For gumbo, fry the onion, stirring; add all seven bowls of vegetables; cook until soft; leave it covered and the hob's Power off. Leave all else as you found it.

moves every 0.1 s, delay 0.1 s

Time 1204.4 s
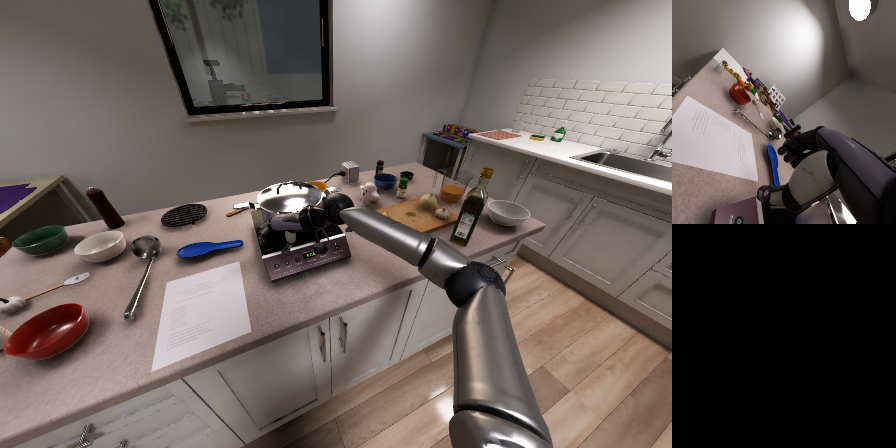C536 R460594358457590506411457513043t513511604i518568605m503568605r489568602e560580314 E476535

hold
hold
hold
hold
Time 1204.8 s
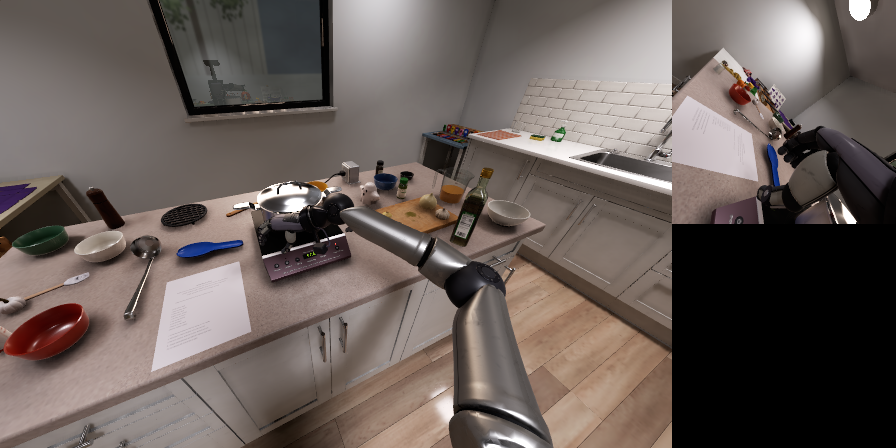C536 R460594358457590506411456513043t513511604i518568605m503568605r489568602e560580314 E476535

hold
hold
hold
hold
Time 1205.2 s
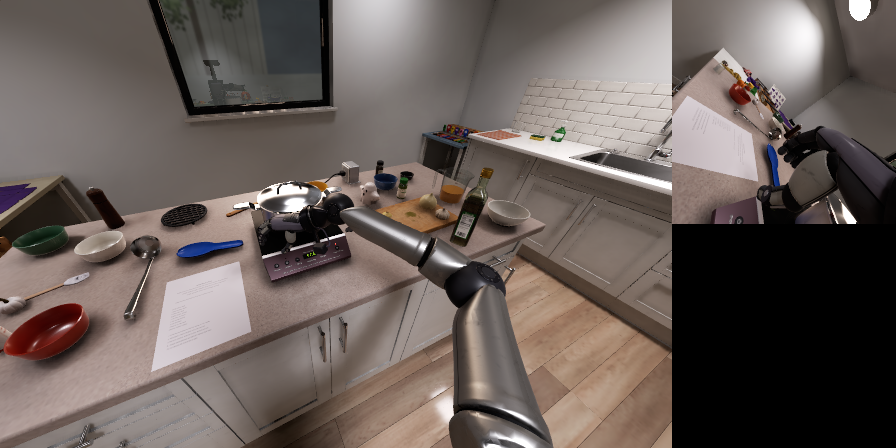C536 R460594358457590506411456513043t513511604i518568605m503568605r489568602e560580314 E476535

hold
hold
hold
hold
hold
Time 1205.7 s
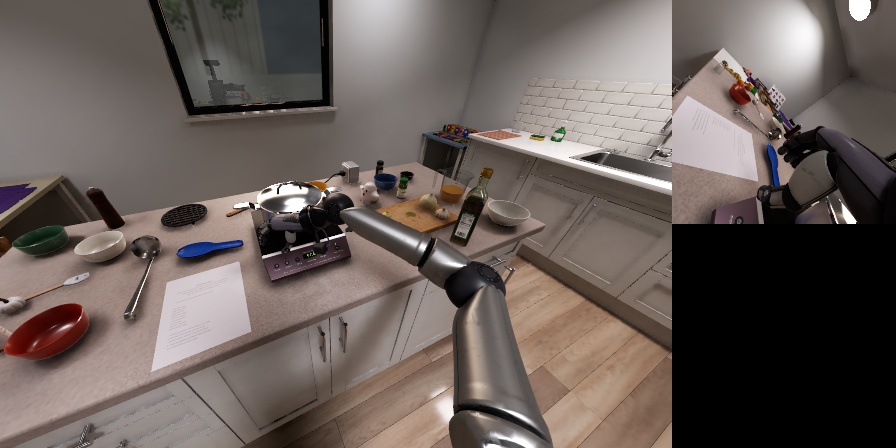C536 R460594358457590506411457513043t513511604i518568605m503568605r489568602e560580314 E476535

hold
hold
hold
hold
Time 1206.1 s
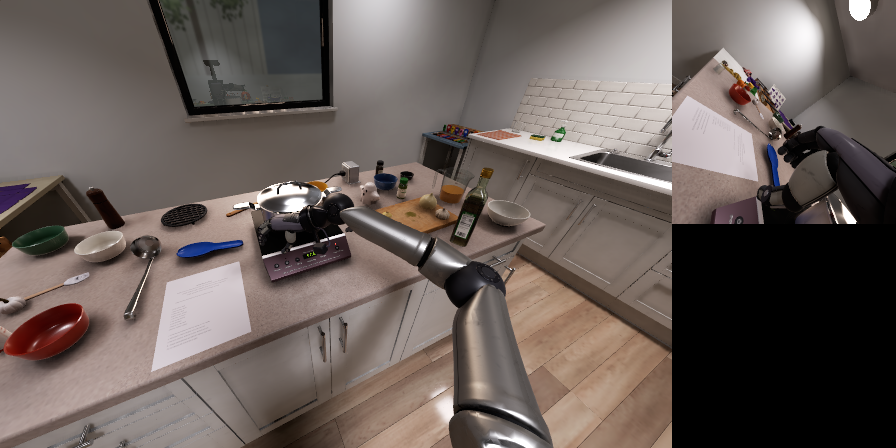C536 R460594358457590506411456513043t513511604i518568605m503568605r489568602e560580314 E476535

hold
hold
hold
hold
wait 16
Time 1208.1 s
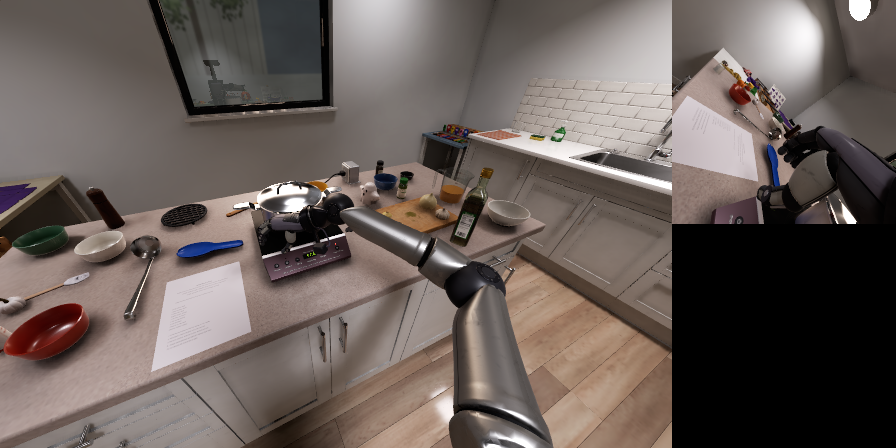C536 R460594358457590506411456513043t513511604i518568605m503568605r489568602e560580314 E476535

hold
hold
hold
hold
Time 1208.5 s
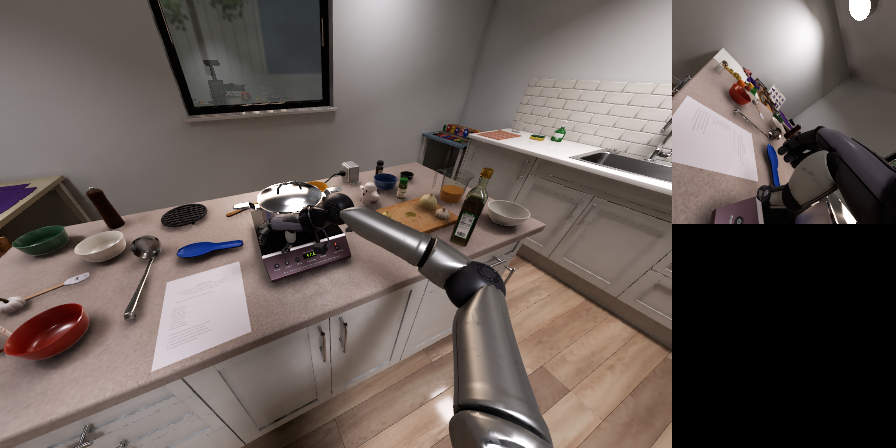C536 R460594358457590506411456513043t513511604i518568605m503568605r489568602e560580314 E476535

hold
hold
hold
hold
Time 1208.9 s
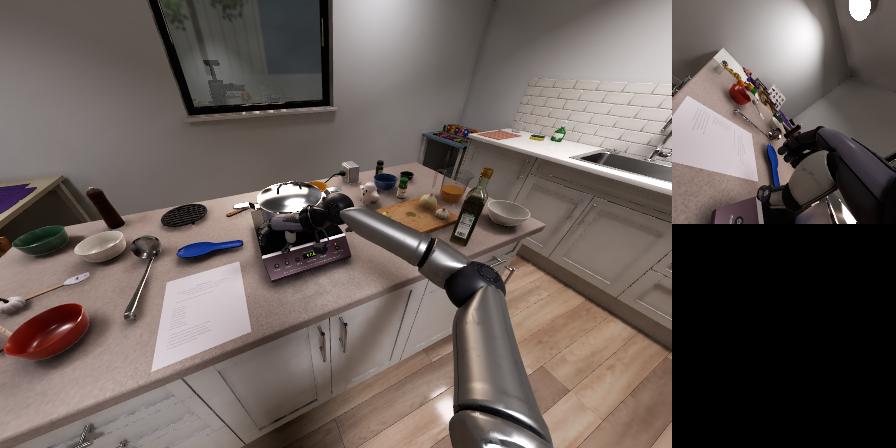C536 R460594358457590506411456513043t513511604i518568605m503568605r489568602e560580314 E476535

hold
hold
hold
hold
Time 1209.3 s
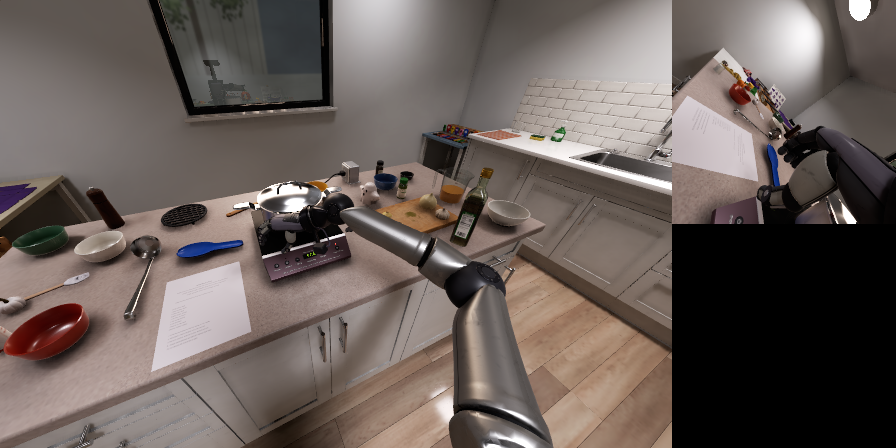C536 R460594358457590506411457513043t513511604i518568605m503568605r489568602e560580314 E476535

hold
hold
hold
hold
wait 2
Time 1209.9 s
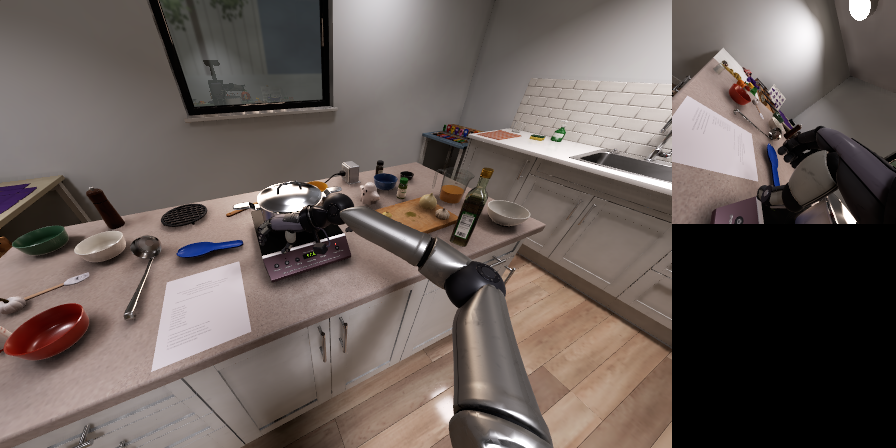C536 R460594358457590506411456513043t513511604i518568605m503568605r489568602e560580314 E476535

hold
hold
hold
hold
hold
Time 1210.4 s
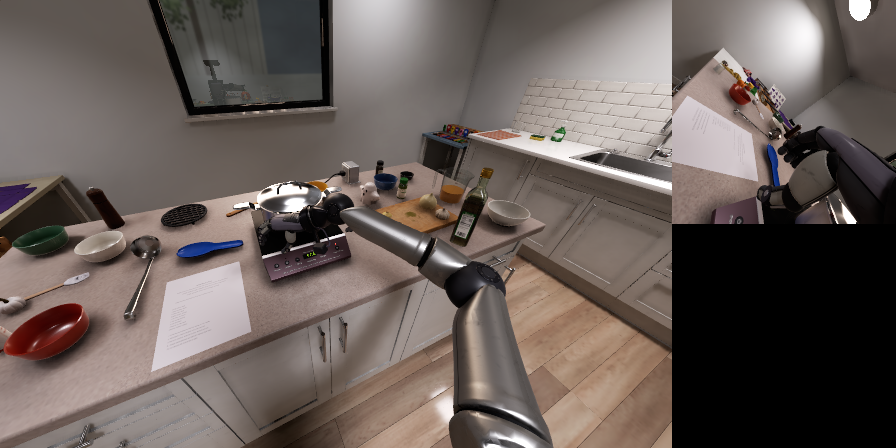C536 R460594358457590506411456513043t513511604i518568605m503568605r489568602e560580314 E476535

hold
hold
hold
hold
hold
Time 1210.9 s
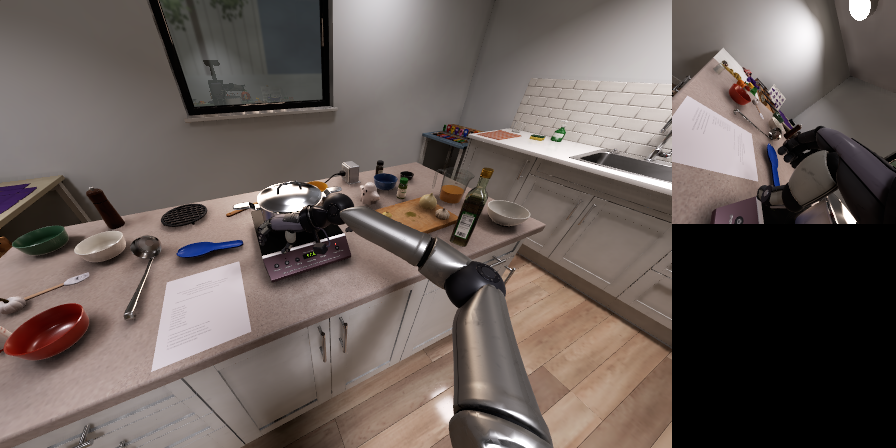C536 R460594358457590506411457513043t513511604i518568605m503568605r489568602e560580314 E476535

hold
hold
hold
hold
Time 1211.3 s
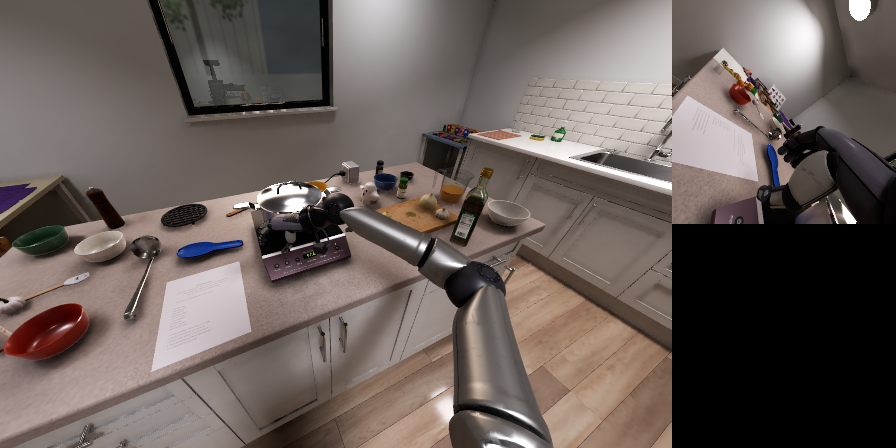C536 R460594358457590506411457513043t513511604i518568605m503568605r489568602e560580314 E476535

hold
hold
hold
hold
hold
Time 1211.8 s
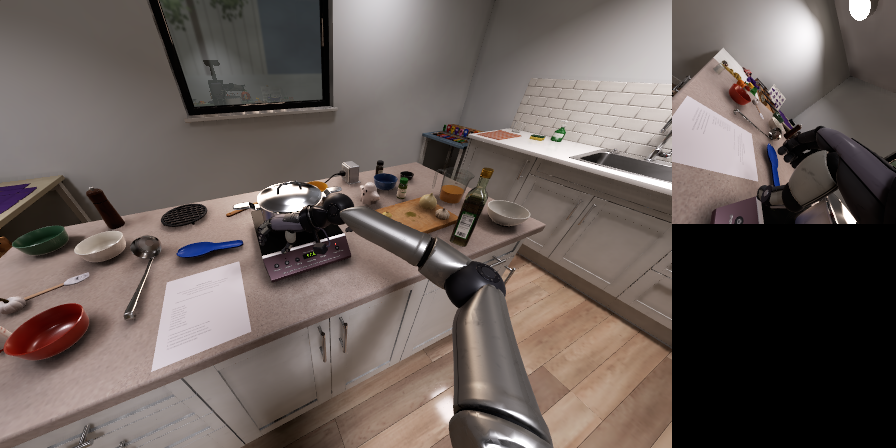C536 R460594358457590506411456513043t513511604i518568605m503568605r489568602e560580314 E476535

hold
hold
hold
hold
hold
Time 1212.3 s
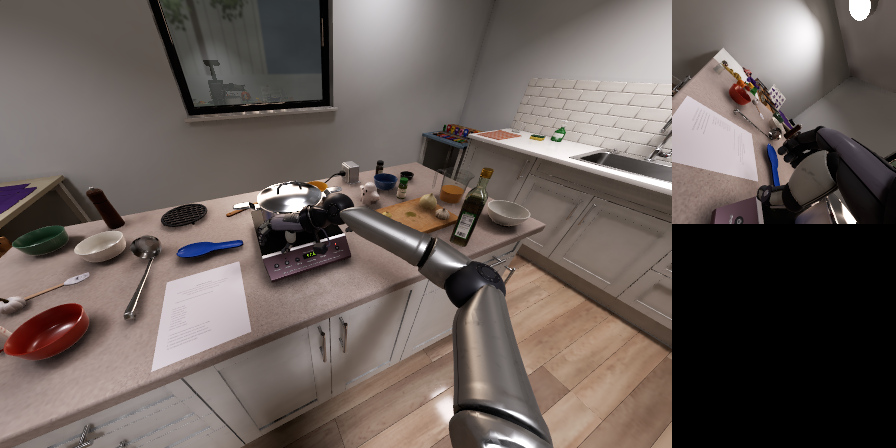C536 R460594358457590506411457513043t513511604i518568605m503568605r489568602e560580314 E476535

hold
hold
hold
hold
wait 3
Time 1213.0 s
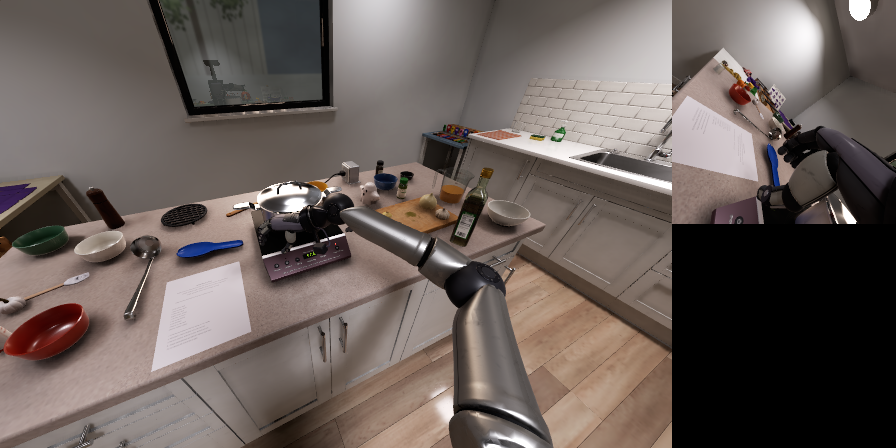C536 R460594358457590506411457513043t513511604i518568605m503568605r489568602e560580314 E476535

hold
hold
hold
hold
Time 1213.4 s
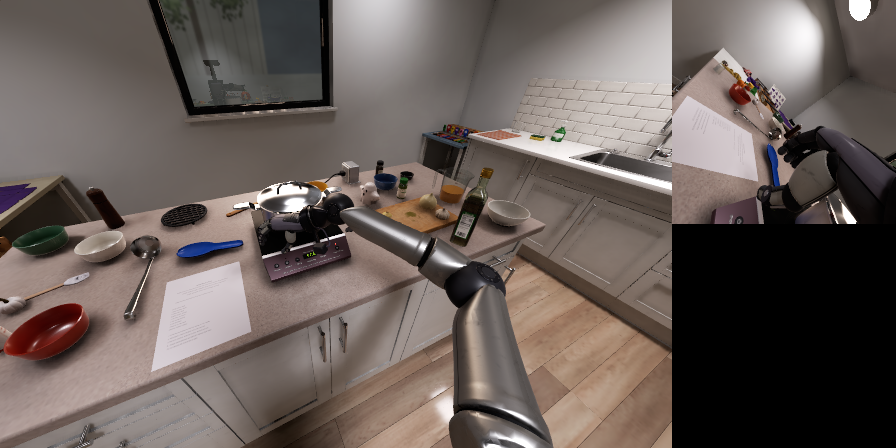C536 R460594358457590506411457513043t513511604i518568605m503568605r489568602e560580314 E476535

hold
hold
hold
hold
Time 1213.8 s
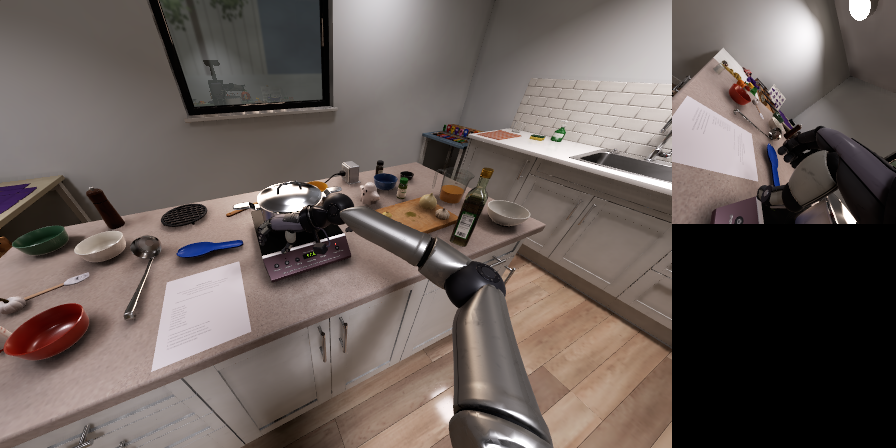C536 R460594358457590506411457513043t513511604i518568605m503568605r489568602e560580314 E476535

hold
hold
hold
hold
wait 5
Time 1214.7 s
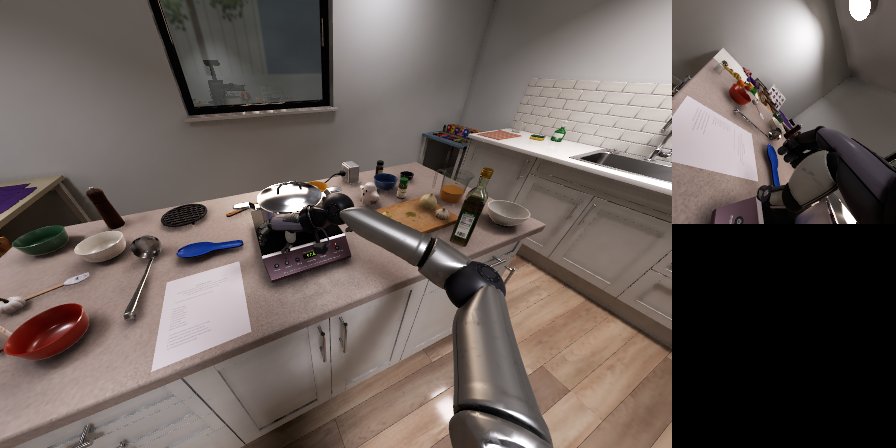C536 R460594358457590506411457513043t513511604i518568605m503568605r489568602e560580314 E476535

hold
hold
hold
hold
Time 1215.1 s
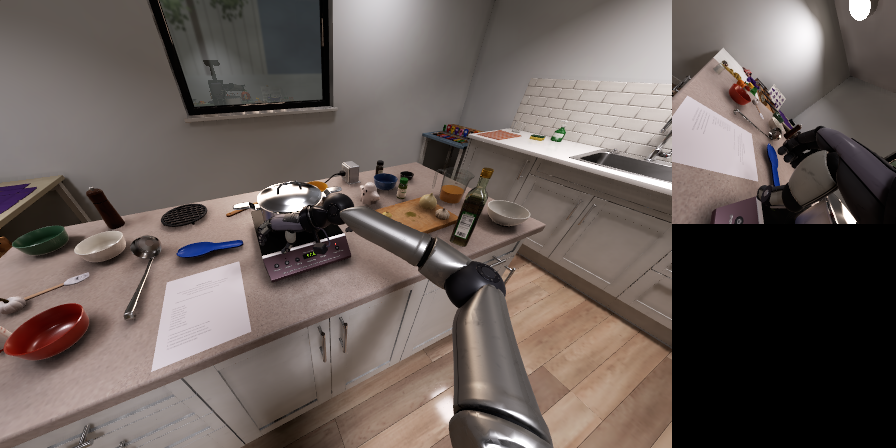C536 R460594358457590506411457513043t513511604i518568605m503568605r489568602e560580314 E476535

hold
hold
hold
hold
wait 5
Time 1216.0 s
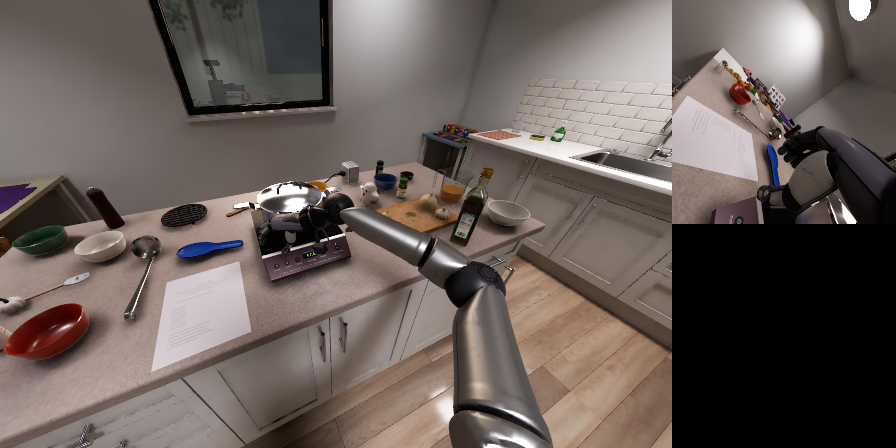C536 R460594358457590506411456513043t513511604i518568605m503568605r489568602e560580314 E476535

hold
hold
hold
hold
hold
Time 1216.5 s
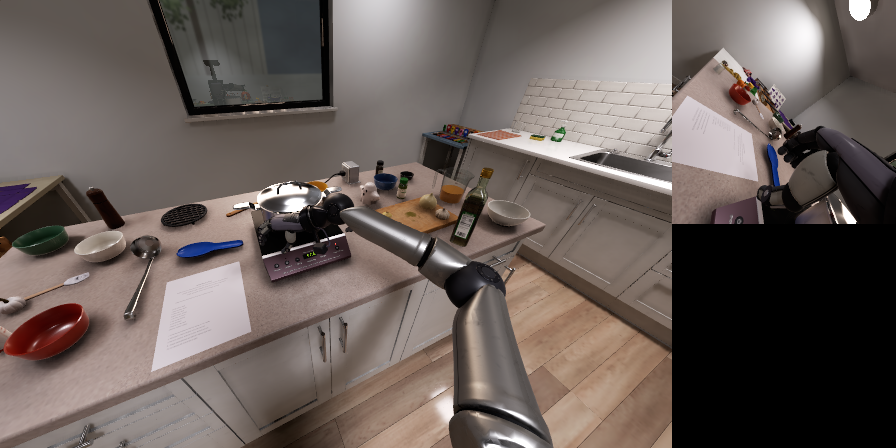C536 R460594358457590506411457513043t513511604i518568605m503568605r489568602e560580314 E476535

hold
hold
hold
hold
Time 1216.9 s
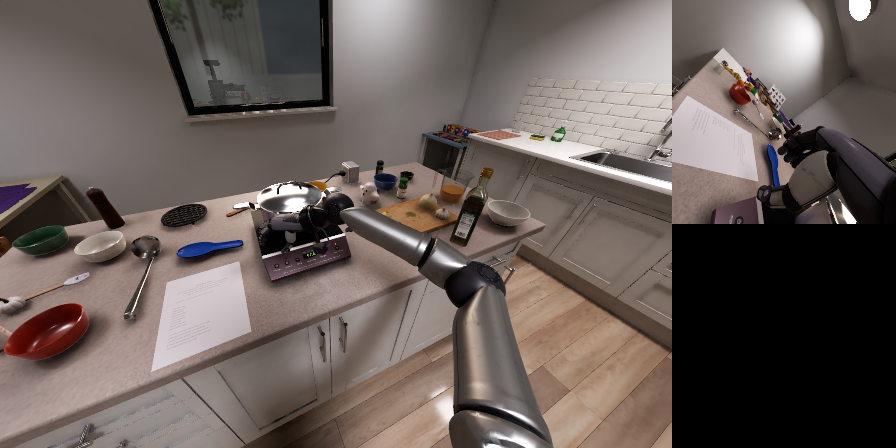C536 R460594358457590506411457513043t513511604i518568605m503568605r489568602e560580314 E476535

hold
hold
hold
hold
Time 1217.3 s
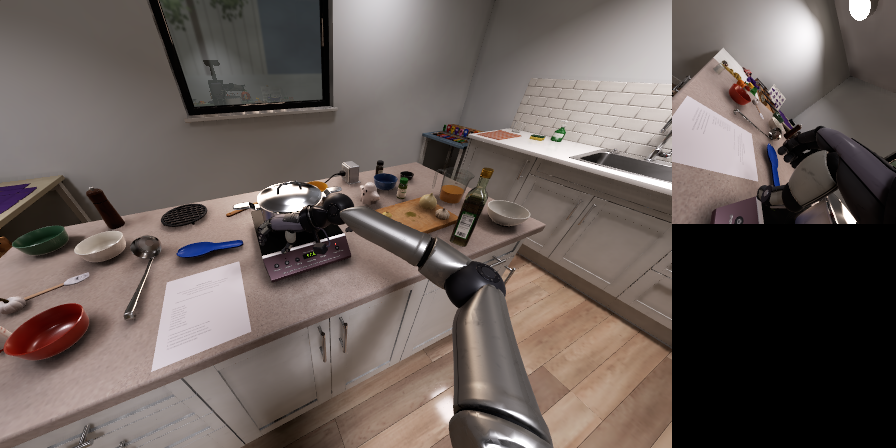C536 R460594358457590506411457513043t513511604i518568605m503568605r489568602e560580314 E476535

hold
hold
hold
hold
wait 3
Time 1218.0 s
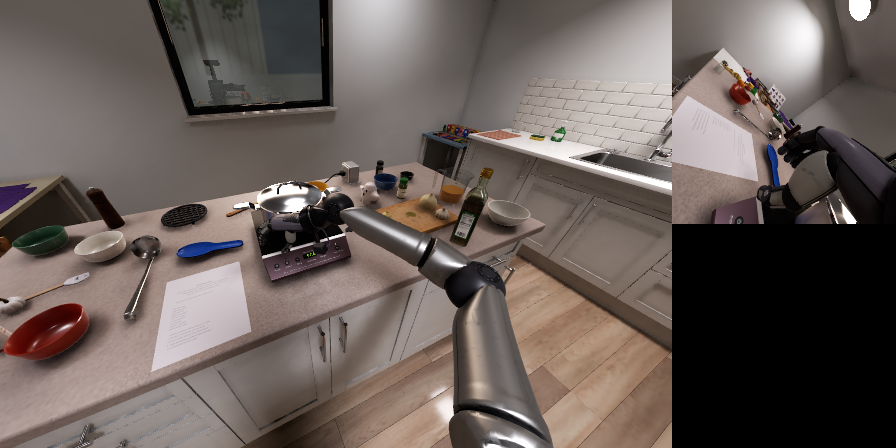C536 R460594358457590506411457513043t513511604i518568605m503568605r489568602e560580314 E476535

hold
hold
hold
hold
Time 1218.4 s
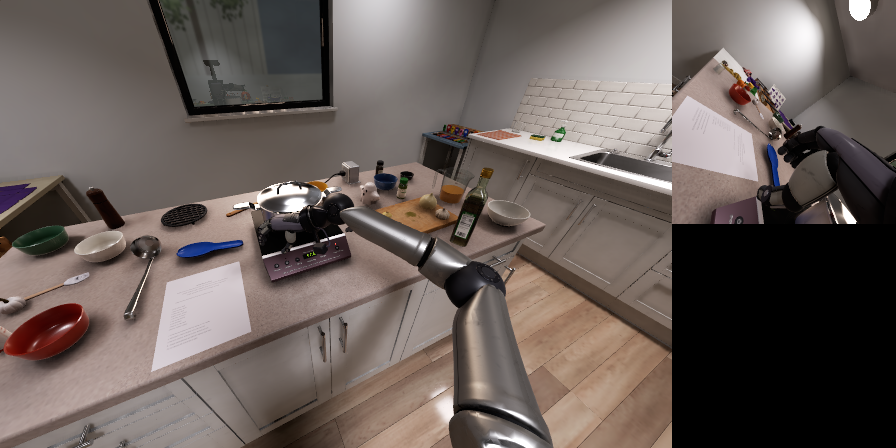C536 R460594358457590506411457513043t513511604i518568605m503568605r489568602e560580314 E476535

hold
hold
hold
hold
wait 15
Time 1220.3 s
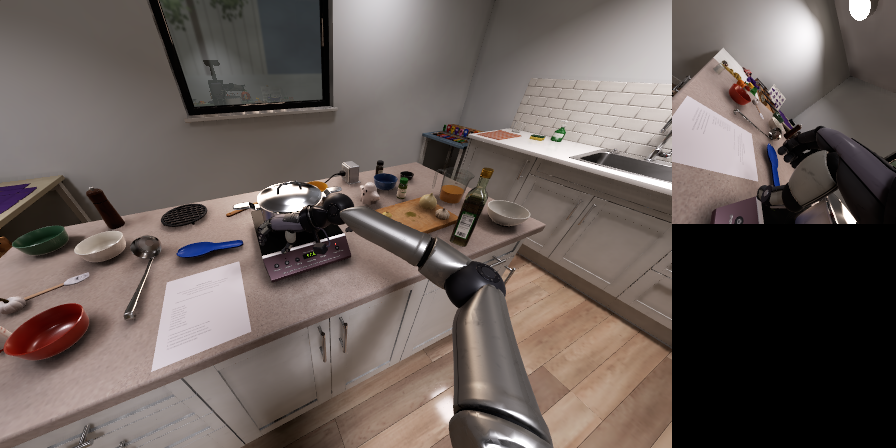C536 R460594358457590506411456513043t513511604i518568605m503568605r489568602e560580314 E476535

hold
hold
hold
hold
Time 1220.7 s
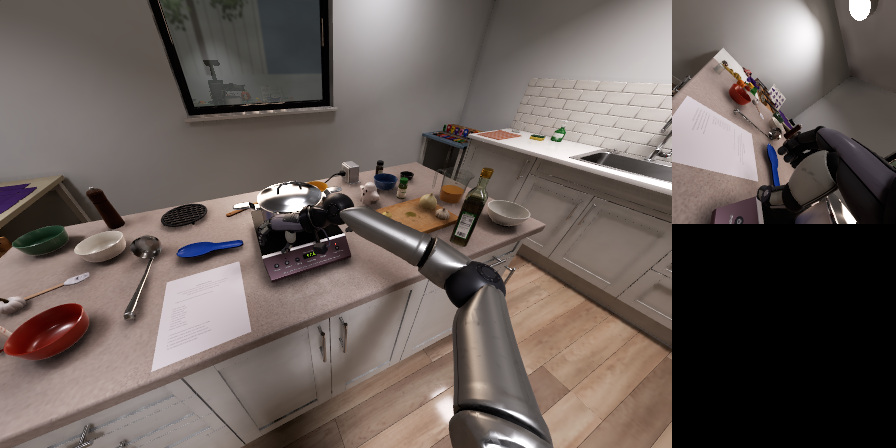C536 R460594358457590506411456513043t513511604i518568605m503568605r489568602e560580314 E476535

hold
hold
hold
hold
hold
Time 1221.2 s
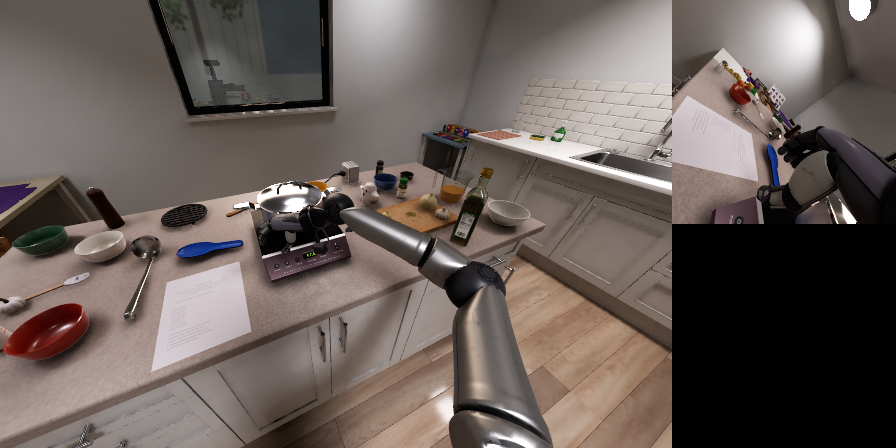C536 R460594358457590506411457513043t513511604i518568605m503568605r489568602e560580314 E476535

hold
hold
hold
hold
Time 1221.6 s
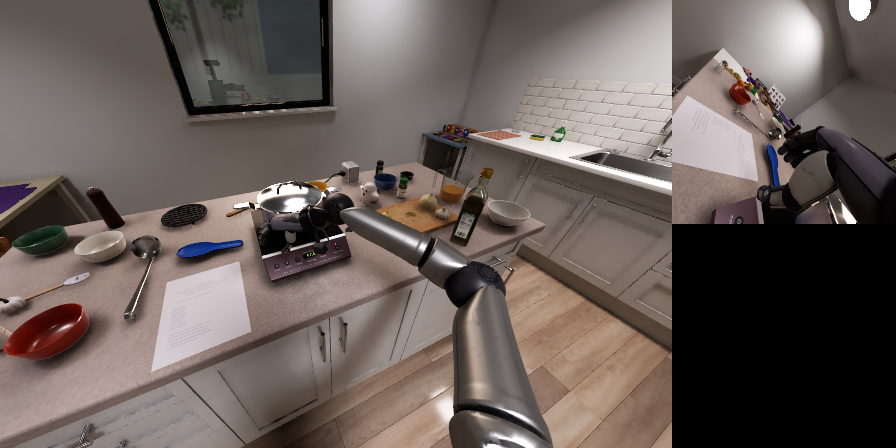C536 R460594358457590506411457513043t513511604i518568605m503568605r489568602e560580314 E476535

hold
hold
hold
hold
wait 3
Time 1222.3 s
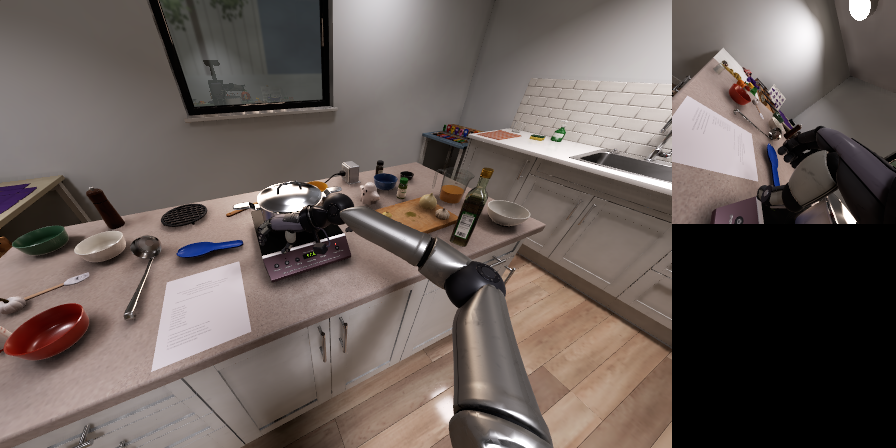C536 R460594358457590506411457513043t513511604i518568605m503568605r489568602e560580314 E476535

hold
hold
hold
hold
hold
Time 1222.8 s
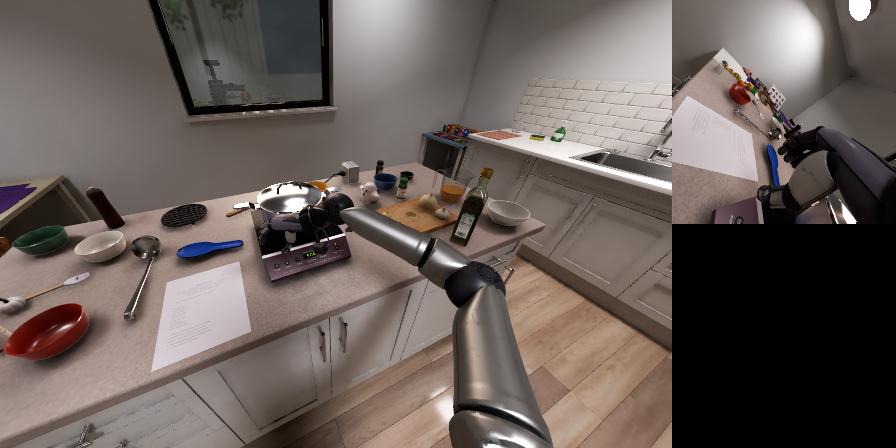C536 R460594358457590506411457513043t513511604i518568605m503568605r489568602e560580314 E476535

hold
hold
hold
hold
hold
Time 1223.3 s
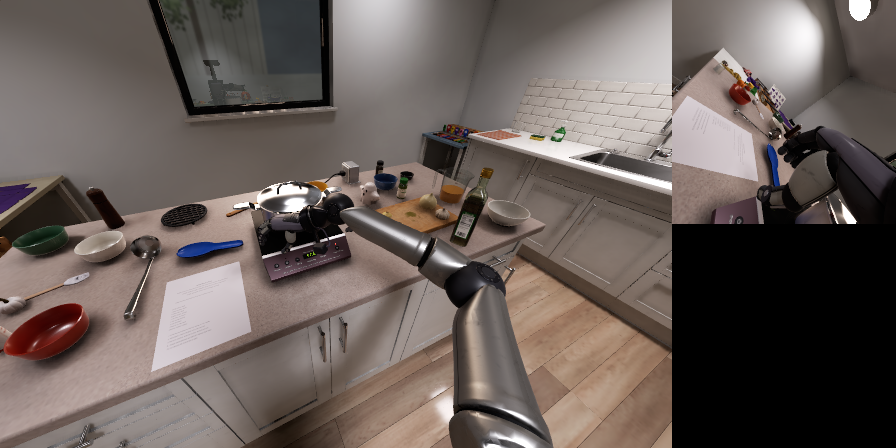C536 R460594358457590506411456513043t513511604i518568605m503568605r489568602e560580314 E476535

hold
hold
hold
hold
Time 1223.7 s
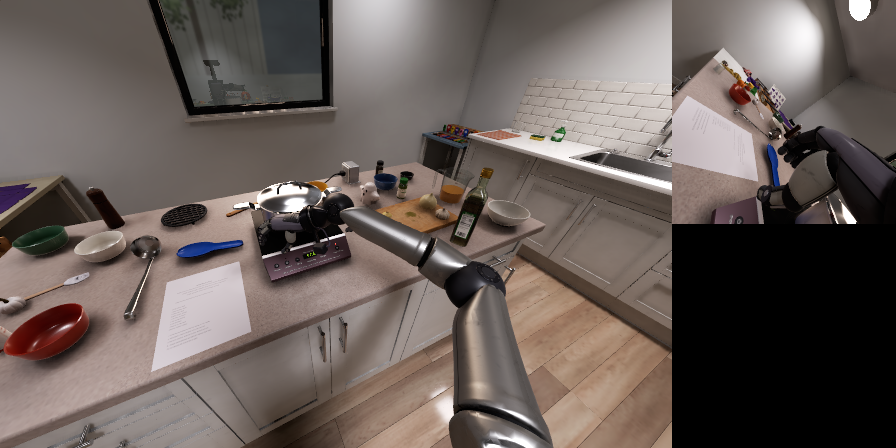C536 R460594358457590506411456513043t513511604i518568605m503568605r489568602e560580314 E476535

hold
hold
hold
hold
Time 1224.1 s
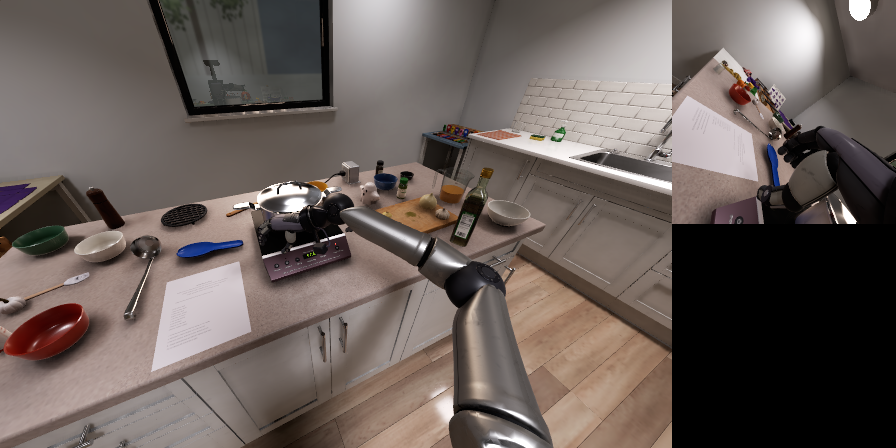C536 R460594358457590506411457513043t513511604i518568605m503568605r489568602e560580314 E476535

hold
hold
hold
hold
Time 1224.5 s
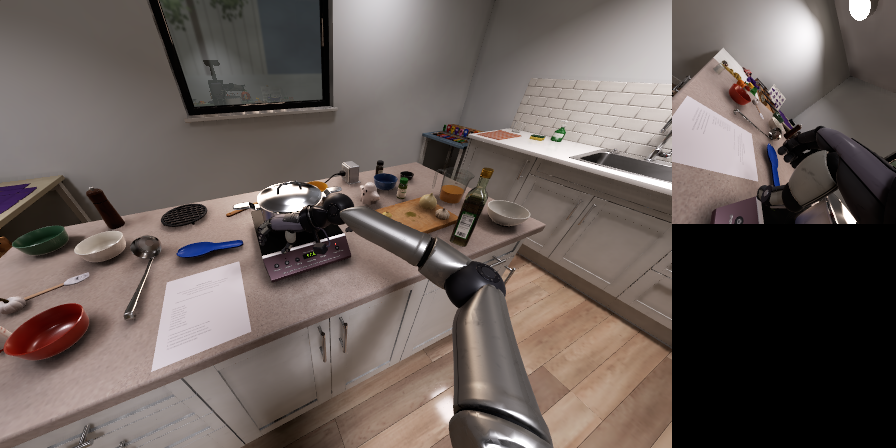C536 R460594358457590506411457513043t513511604i518568605m503568605r489568602e560580314 E476535

hold
hold
hold
hold
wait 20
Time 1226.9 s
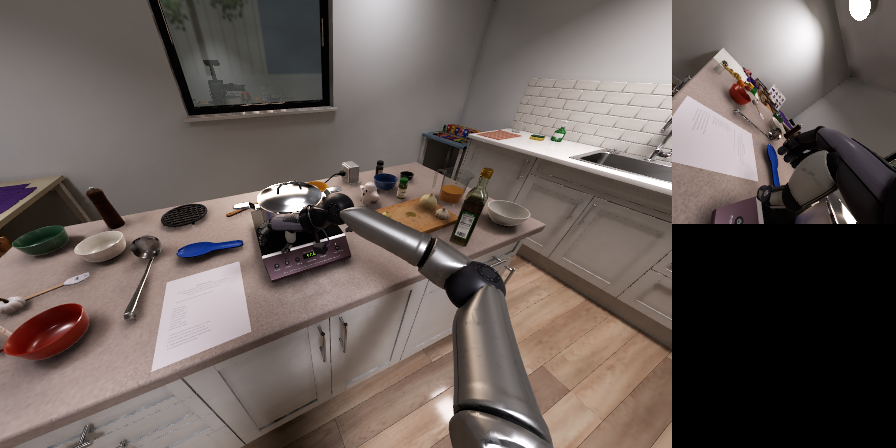C536 R460594358457590506411457513043t513511604i518568605m503568605r489568602e560580314 E476535

hold
hold
hold
hold
hold
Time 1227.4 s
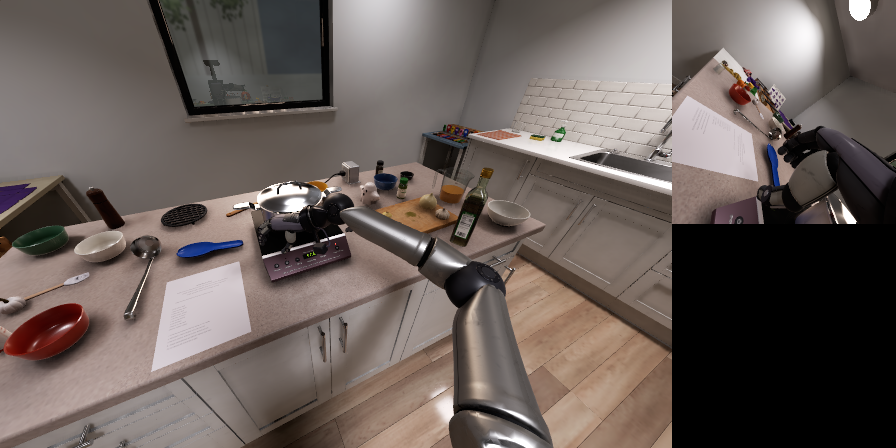C536 R460594358457590506411457513043t513511604i518568605m503568605r489568602e560580314 E476535

hold
hold
hold
hold
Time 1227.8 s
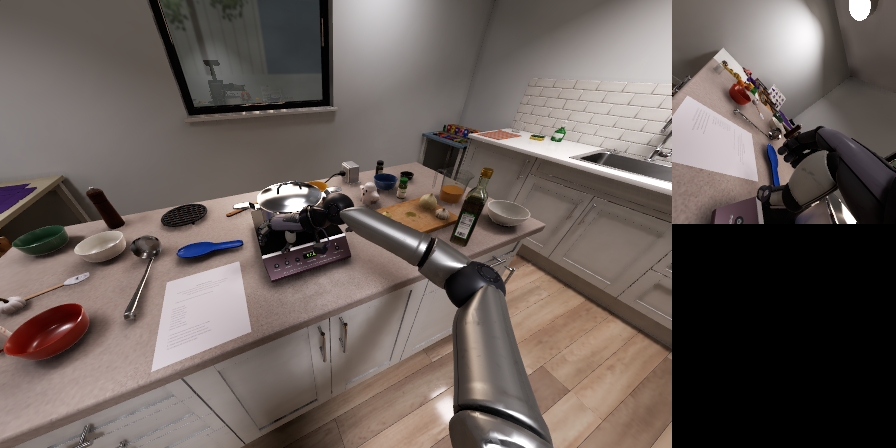C536 R460594358457590506411457513043t513511604i518568605m503568605r489568602e560580314 E476535

hold
hold
hold
hold
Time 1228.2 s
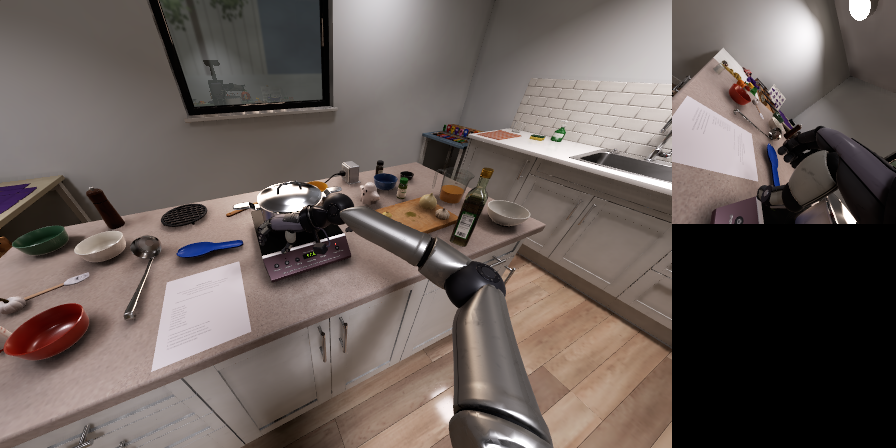C536 R460594358457590506411456513043t513511604i518568605m503568605r489568602e560580314 E476535

hold
hold
hold
hold
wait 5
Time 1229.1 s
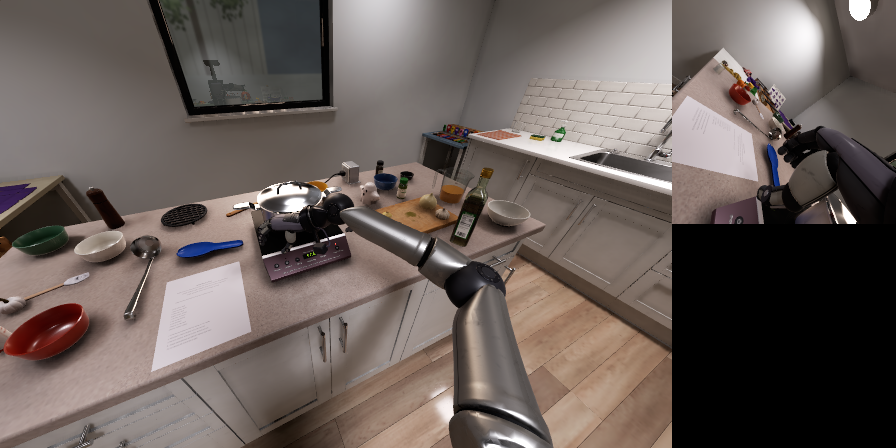C536 R460594358457590506411456513043t513511604i518568605m503568605r489568602e560580314 E476535

hold
hold
hold
hold
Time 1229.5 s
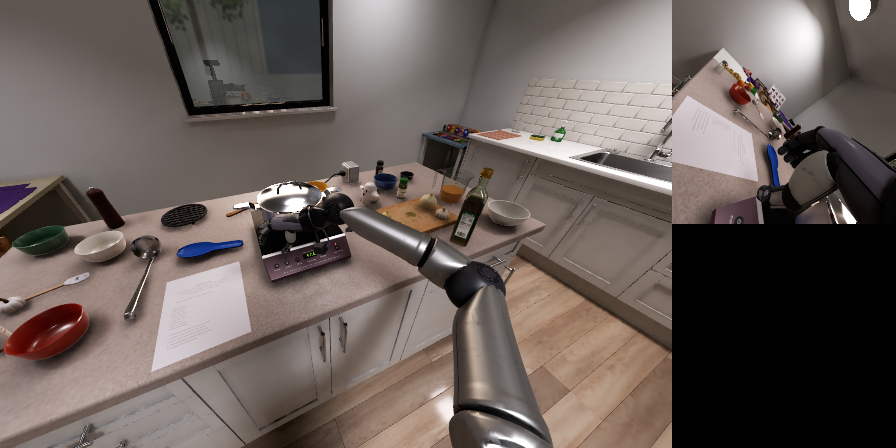C536 R460594358457590506411456513043t513511604i518568605m503568605r489568602e560580314 E476535

hold
hold
hold
hold
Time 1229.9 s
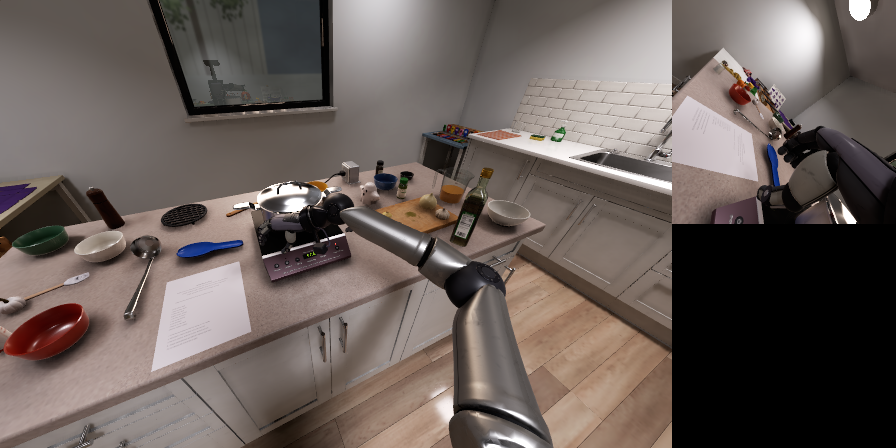C536 R460594358457590506411456513043t513511604i518568605m503568605r489568602e560580314 E476535

hold
hold
hold
hold
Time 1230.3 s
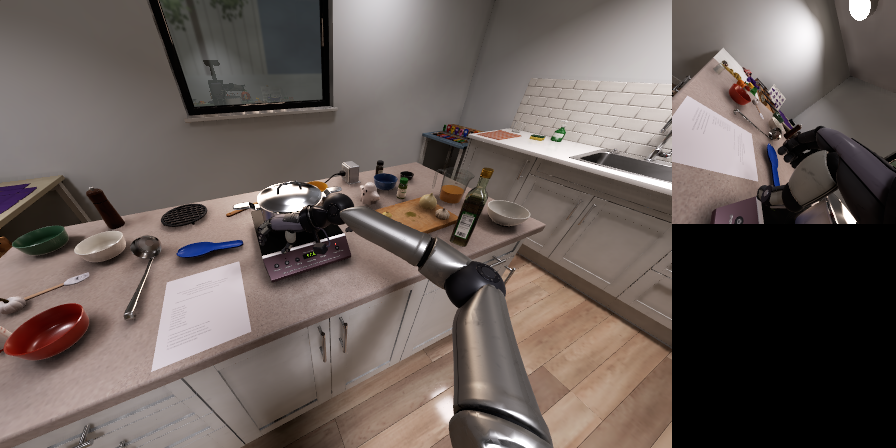C536 R460594358457590506411456513043t513511604i518568605m503568605r489568602e560580314 E476535

hold
hold
hold
hold
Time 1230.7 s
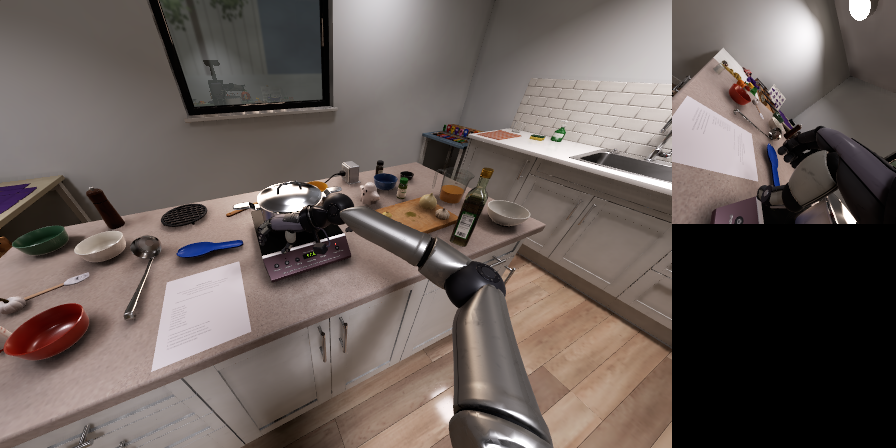C536 R460594358457590506411456513043t513511604i518568605m503568605r489568602e560580314 E476535

hold
hold
hold
hold
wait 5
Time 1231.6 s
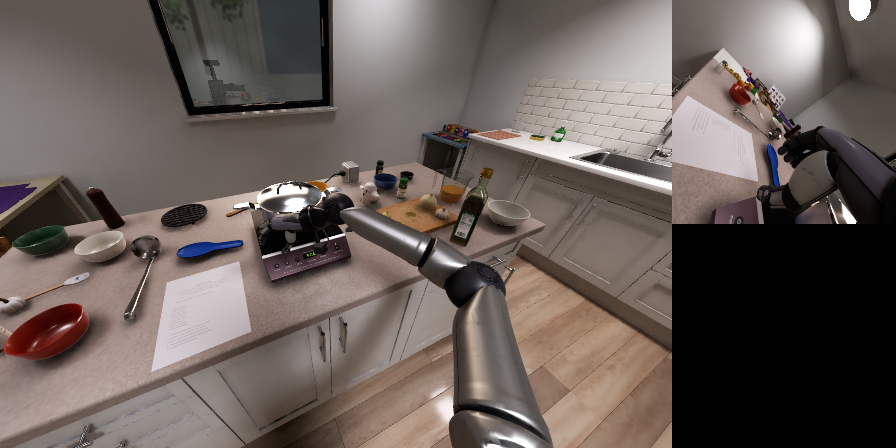C536 R460594358457590506411456513043t513511604i518568605m503568605r489568602e560580314 E476535

hold
hold
hold
hold
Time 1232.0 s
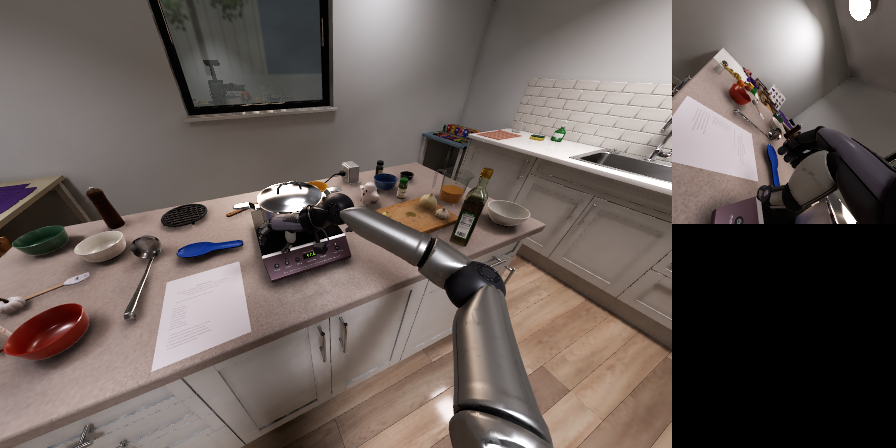C536 R460594358457590506411456513043t513511604i518568605m503568605r489568602e560580314 E476535

hold
hold
hold
hold
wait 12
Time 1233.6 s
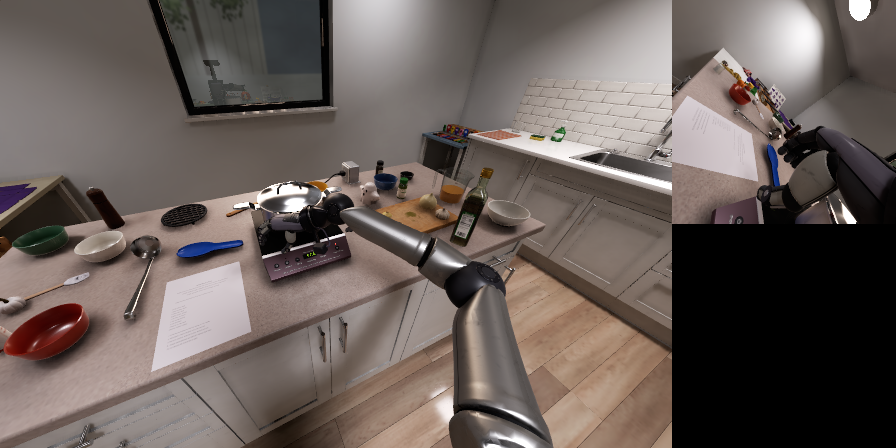C536 R460594358457590506411457513043t513511604i518568605m503568605r489568602e560580314 E476535

hold
hold
hold
hold
hold
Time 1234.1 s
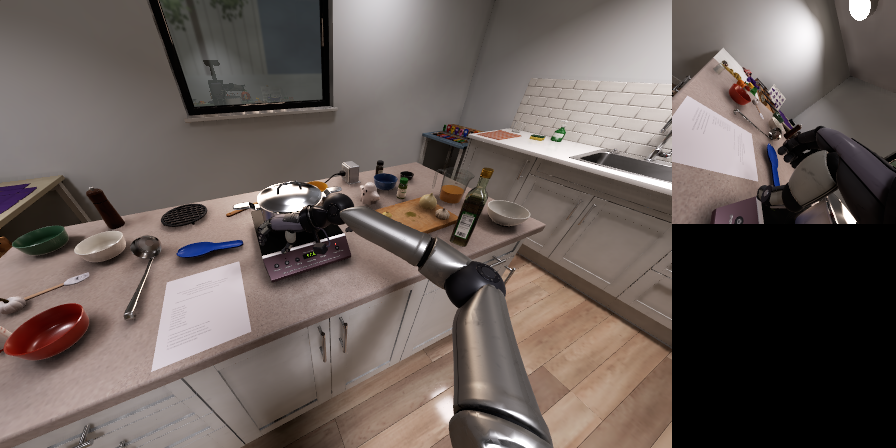C536 R460594358457590506411456513043t513511604i518568605m503568605r489568602e560580314 E476535

hold
hold
hold
hold
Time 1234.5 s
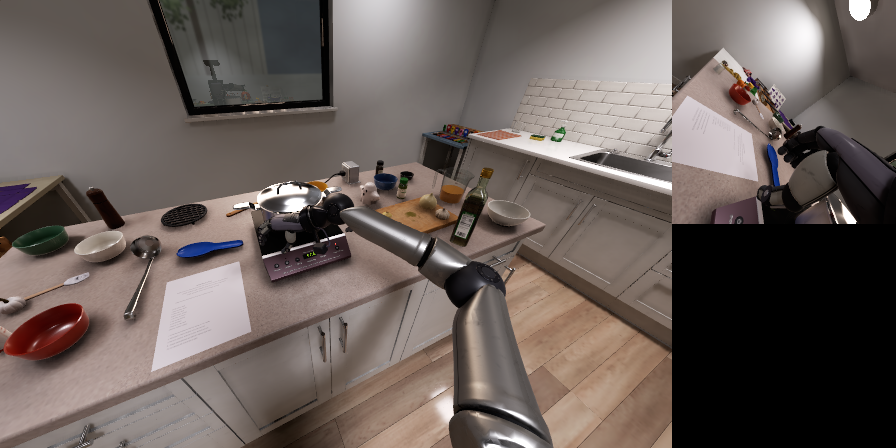C536 R460594358457590506411456513043t513511604i518568605m503568605r489568602e560580314 E476535

hold
hold
hold
hold
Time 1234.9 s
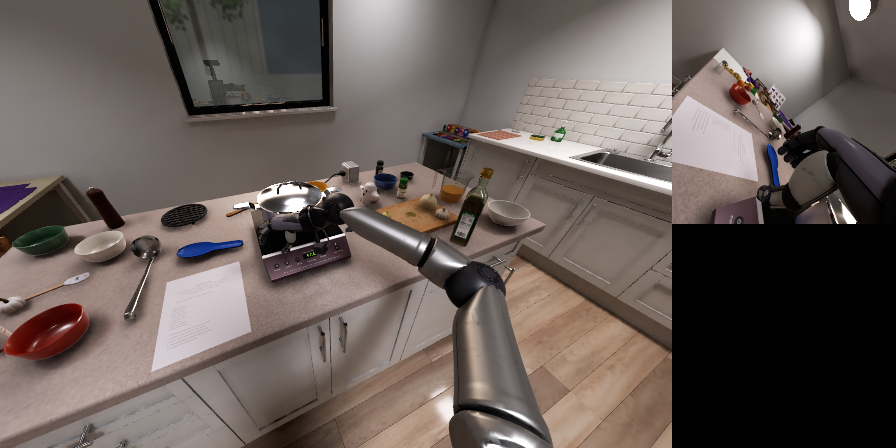C536 R460594358457590506411456513043t513511604i518568605m503568605r489568602e560580314 E476535

hold
hold
hold
hold
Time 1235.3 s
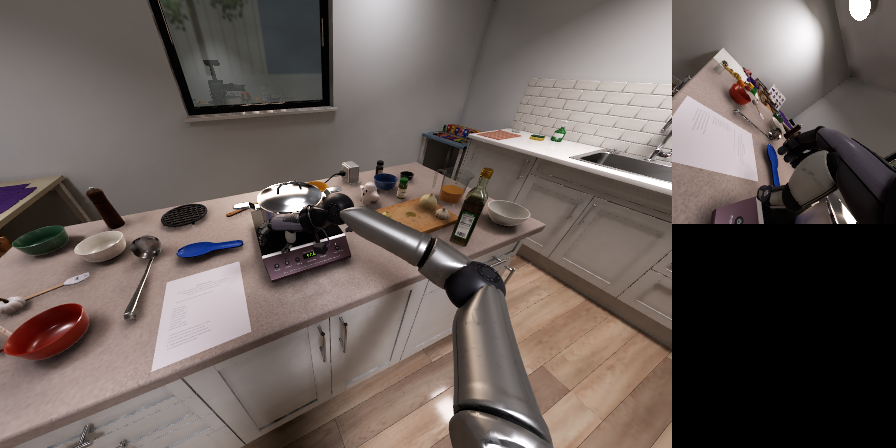C536 R460594358457590506411456513043t513511604i518568605m503568605r489568602e560580314 E476535

hold
hold
hold
hold
